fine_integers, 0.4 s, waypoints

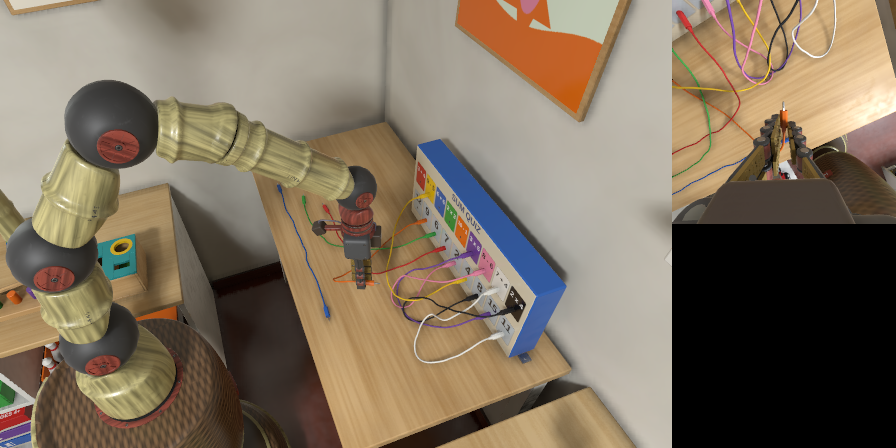R 550 -43 149, 2 -2 -100, -57 -82 1, 11. Camera 242 -584 989, 29 62 -72, 88 -48 -6
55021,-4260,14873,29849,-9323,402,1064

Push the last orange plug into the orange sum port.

71307,-3962,17578,31255,-2712,475,7
